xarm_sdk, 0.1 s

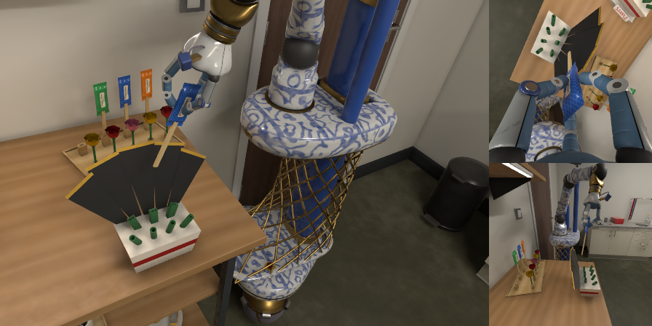R 526 262 365, 33 -14 -93, 9 -98 18, 20, tips 0 -11 146, 19 11 146, -18 11 146. Base. Camera 778 870 762, -44 -65 -62, -87 47 12
arm.set_servo_cartesian([526.3, 262.1, 365.1, 169.2, -17.9, 8.9])
arm.set_gripper_position(120)
arm.move_thumb(0.0, -11.4, 146.1)
arm.move_index(18.6, 10.8, 146.3)
arm.move_middle(-18.2, 10.7, 146.2)
base.move(0.0, 0.0, 0.0)

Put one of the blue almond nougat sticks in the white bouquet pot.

arm.set_servo_cartesian([491.2, 257.6, 323.5, 175.3, -19.0, 6.2])
arm.set_gripper_position(31)
arm.move_thumb(0.0, -4.0, 142.5)
arm.move_index(7.9, 4.6, 141.7)
arm.move_middle(-7.5, 4.7, 141.6)
